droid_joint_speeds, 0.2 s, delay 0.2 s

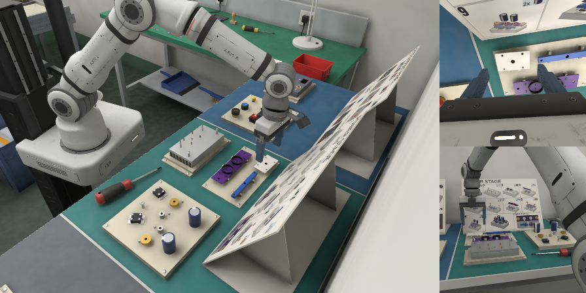R joints -8 37 81 0 62 26, 668 89 73, 0 0 -100, -31 -95 0, 83. Torso joints 418. Camera 790 -610 671, -28 71 -65, 92 39 3

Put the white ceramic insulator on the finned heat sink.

[0.01, 0.10, 0.06, 0.00, -0.15, -0.05, 0.25, 0.000]
